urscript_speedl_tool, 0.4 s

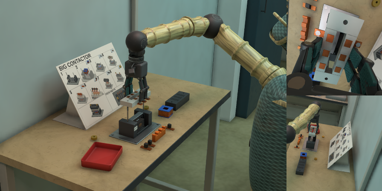R -20 765 1757, 0 100 0, -86 0 51, 58. Camera 937, 1 40 92, 100 -1 0

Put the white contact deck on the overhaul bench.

speedl(in_tool([-0.165, 0.046, -0.049, 0.00, 0.00, 0.00]), a=5)
rq_move(151)
